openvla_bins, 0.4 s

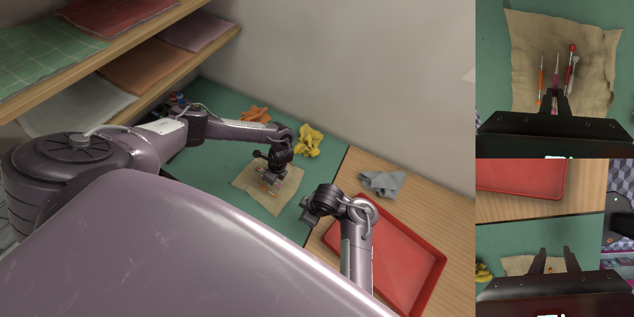R 247 199 690, 5 44 90, -57 75 -34, 34. L 146 92 825, 0 50 86, 59 -70 40, 10. Base. Head 35 59. Camera 809, 0 -51 -86

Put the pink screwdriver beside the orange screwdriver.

128 128 128 128 128 128 79 111 142 139 128 132 135 17 128 128 128 128 128
